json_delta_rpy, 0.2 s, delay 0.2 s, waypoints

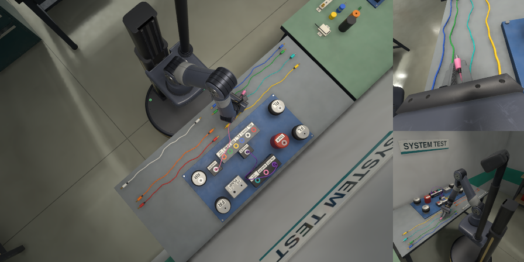R 353 218 19, -17 79 -58, 98 22 1, 15. Base. Camera 466 -250 1370, -10 10 -99, 68 73 0

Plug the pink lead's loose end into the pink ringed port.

{"arm": {"position": {"x": 29.7, "y": -14.8, "z": 75.9}, "rotation": {"roll": -16.8, "pitch": -3.6, "yaw": 8.4}, "grip": 0.00}, "base": {"forward": 0.3, "left": 0.6, "turn_left": 0.0}}
